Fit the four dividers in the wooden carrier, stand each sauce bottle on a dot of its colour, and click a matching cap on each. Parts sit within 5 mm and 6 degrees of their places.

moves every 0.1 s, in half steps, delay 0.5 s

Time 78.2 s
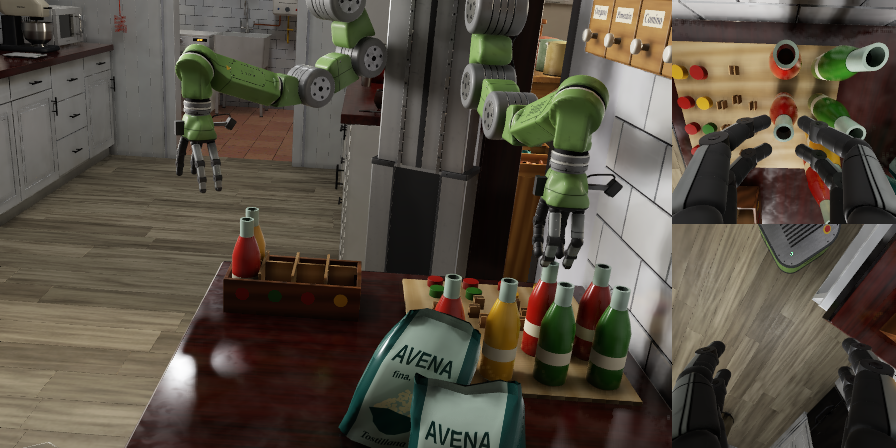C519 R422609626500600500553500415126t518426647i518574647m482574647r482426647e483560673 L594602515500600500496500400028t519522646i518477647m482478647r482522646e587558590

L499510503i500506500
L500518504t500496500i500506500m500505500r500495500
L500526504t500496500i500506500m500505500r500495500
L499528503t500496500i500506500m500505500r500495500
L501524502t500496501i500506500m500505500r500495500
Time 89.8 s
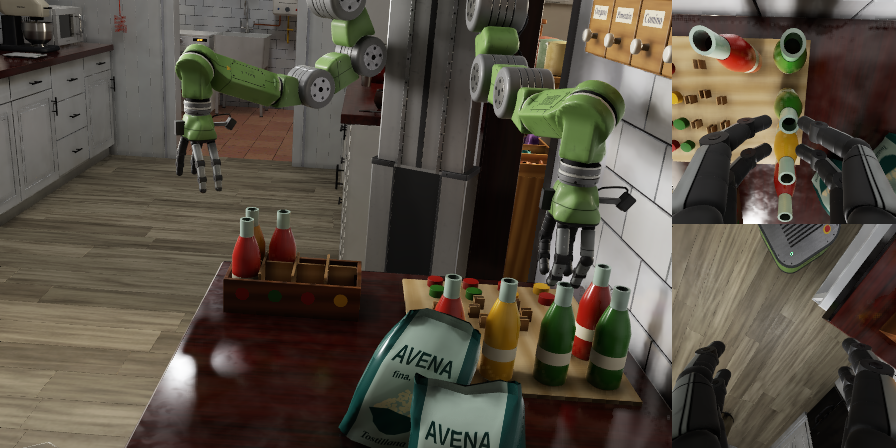C519 R423609626500600500553500415126t518426647i518574647m482574647r482426647e483561673 L591602494499600501496501400028t518522646i518478647m482478647r482522647e587543570

hold
L498498504
L496496505
hold
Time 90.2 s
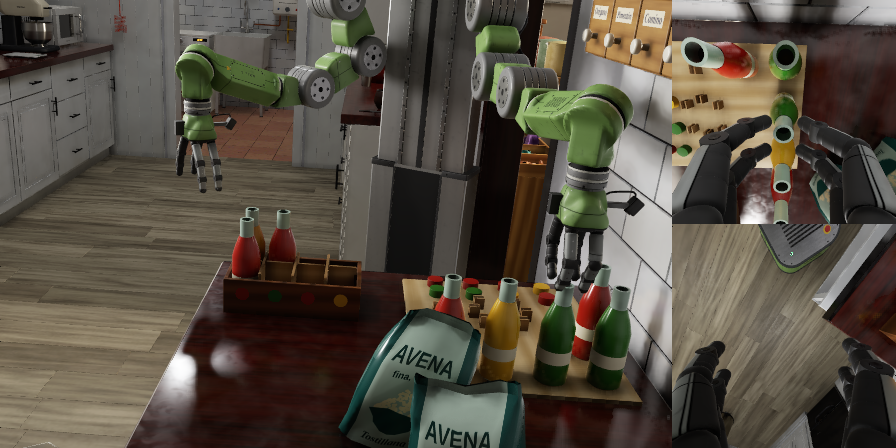C519 R422609626500600500553500415126t518426647i518574647m482574647r482426647e483561673 L593603492500600500496500400028t518522646i518478647m482478647r482522647e588543570

hold
hold
Re496510498 L499508503t500498500i500503500m500503500r500497500e501514497
L499516503t500496500i500505500m500505500r500495500e499516498
L499524503t500496500i500505500m500505500r500495500
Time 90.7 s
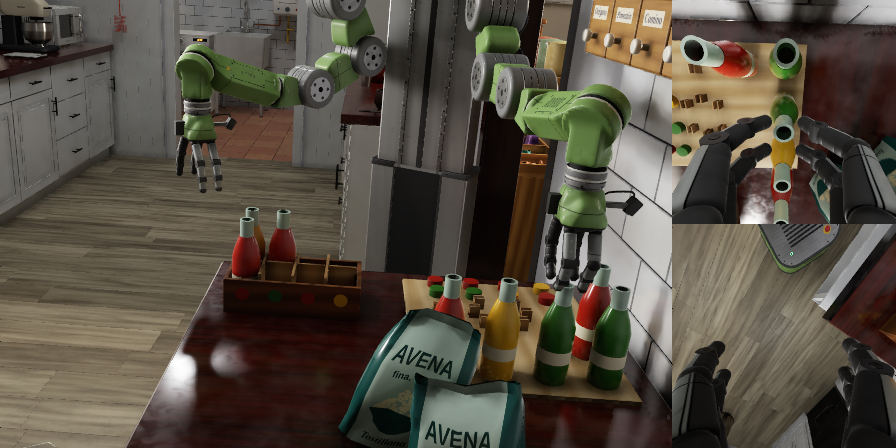C519 R422609626500600500553500415126t518426647i518574647m482574647r482426647e483561673 L592603493500600500496500400028t518522646i518478647m482478647r482522647e587543570

L501524502t500496500i500505500m500505500r500495500
L500526504t500496500i500505500m500505500r500495500
L499516503t500496500i500505500m500505500r500495500
L499508503t500496500i500505500m500505500r500495500
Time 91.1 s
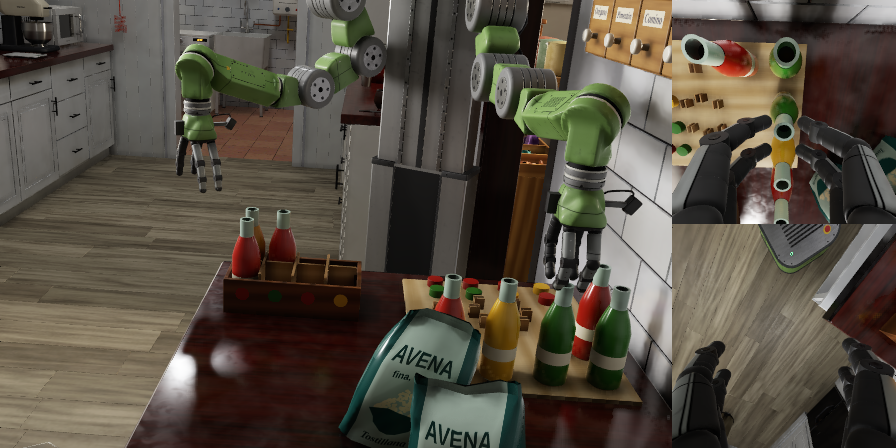C519 R422609626500600500553500415126t518426647i518574647m482574647r482426647e483561673 L592603493500600500496500400027t518522646i518479647m482478647r482521647e587544570

Lt500496500i500505500m500505500r500495500
Lt500496500i500505500m500505500r500495500
Lt500496501i500500499m500505500r500495500
Lt500496500i500499499m500505500r500495500
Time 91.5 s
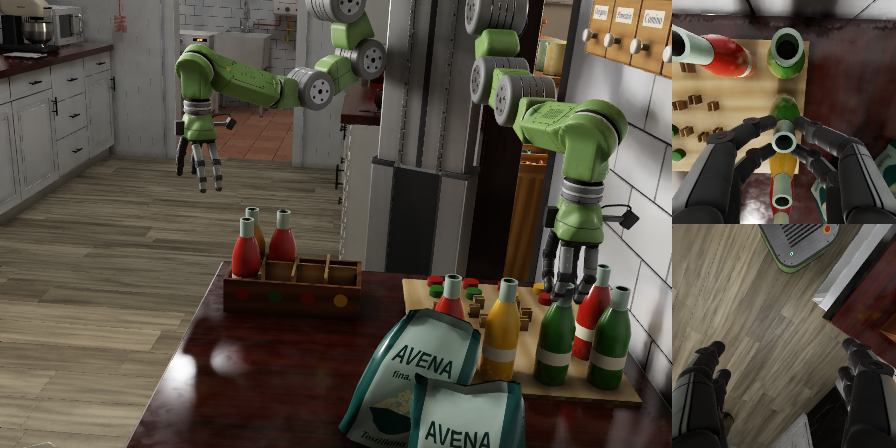C519 R422609626500600500553500415126t518426647i518574647m482574647r482426647e483562672 L592609493500600500496500400015t518516646i518485647m482485647r482515647e587547570

Lt500499499i500503499m500501499r500499499
Lt500491495i500518492m500515492r500485492
Lt500485492i500527487m500523486r500477486
Lt500484492i500525487m500524486r500476486
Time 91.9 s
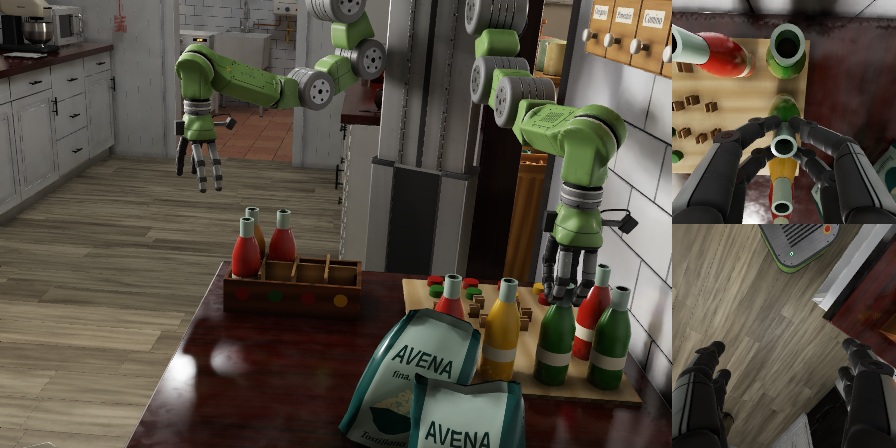C519 R422609626500600500553500415126t518426647i518574647m482574647r482426647e483562672 L592610493500600500496500400005t518511646i518490647m482490647r482510647e587548570

Lt500482490i500526484m500528483r500472483
Lt500479488i500530480m500532479r500468479
hold
hold
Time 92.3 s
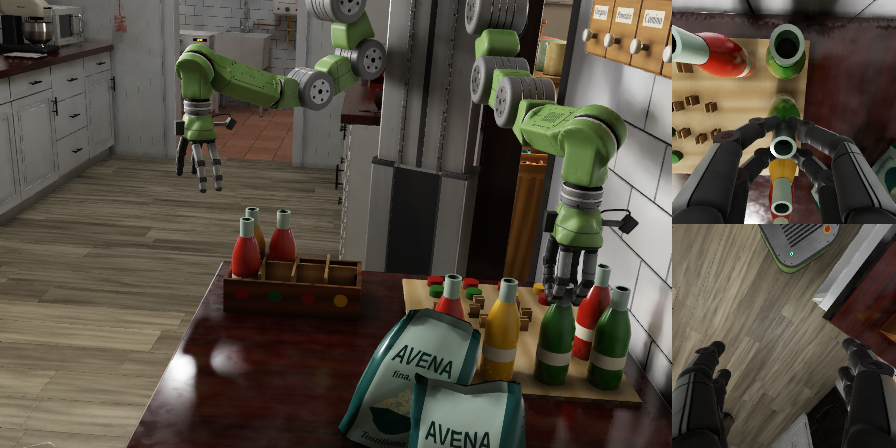C519 R422609626500600500553500415126t518426647i518574647m482574647r482426647e483562672 L592610493500600500496500400000t518508646i518493646m482494646r482506646e587548570

L500494504
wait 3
L498490504
L497484507
L495476510
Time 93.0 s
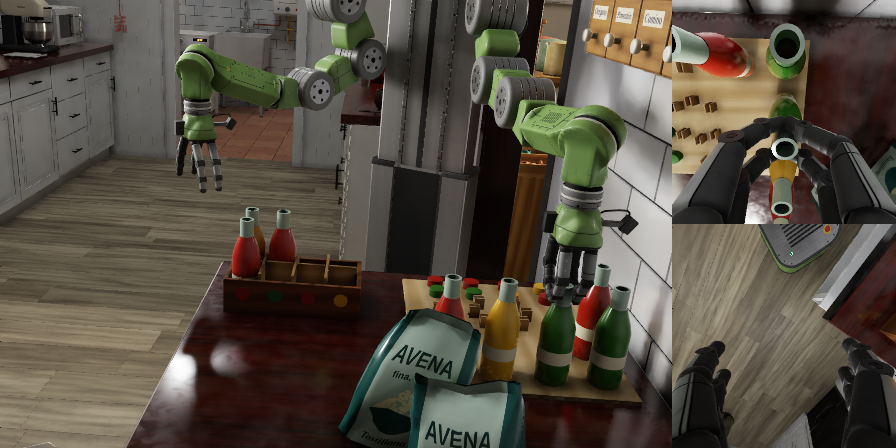C519 R422609626500600500553500415126t518426647i518574647m482574647r482426647e483562672 L592610493500600500496500400000t519506645i518496645m482496645r482505645e587548570

L493468519
L486454530t500477485i500534476m500535475r500464474
L475446544t500474482i500537471m500538470r500461470
L465442557t500471480i500540467m500541466r500458465
